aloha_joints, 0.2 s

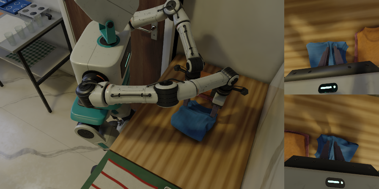R joints 103 4 -117 48 -63 81 58, 595 -69 80, 0 0 -100, -32 -95 0, 18. L joints 116 1 -121 82 122 -67 48, 457 -22 78, 0 0 -100, 33 94 0, 20. Torso joints 291. Base. Camera 364 -786 1013, -12 63 -77, 98 18 -1
[2.027, 0.020, -2.105, 1.439, 2.137, -1.172, 0.835, 0.16, 1.801, 0.063, -2.034, 0.839, -1.095, 1.413, 1.006, 0.14, 0.291, 0.000, 0.000, 0.000]

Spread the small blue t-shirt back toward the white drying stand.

[2.042, 0.031, -2.095, 1.451, 2.143, -1.185, 0.842, 0.16, 1.809, 0.056, -2.028, 0.820, -1.090, 1.431, 0.996, 0.14, 0.291, 0.000, 0.000, 0.000]
